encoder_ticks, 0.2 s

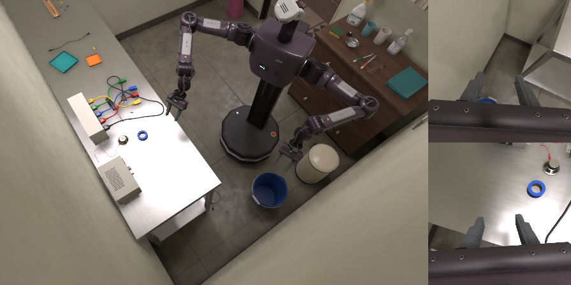R joints 107 65 -112 102 -51 -17 -57, 617 -324 1036, 60 0 -80, 0 -100 0, 52. L joints 110 81 -110 121 -55 -23 -57, 537 330 1056, 64 0 -76, 0 -100 0, 52. Torso joints 775. Base. Camera 1190 241 2400, -38 -19 -91, -55 83 6
3261,2782,769,3207,1467,1859,1405,52,3296,2974,793,3426,1422,1792,1402,52,775,0,0,2048

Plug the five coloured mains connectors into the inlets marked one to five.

3262,2783,769,3209,1467,1859,1405,52,3297,2975,794,3428,1422,1791,1402,52,775,10,-5,2124
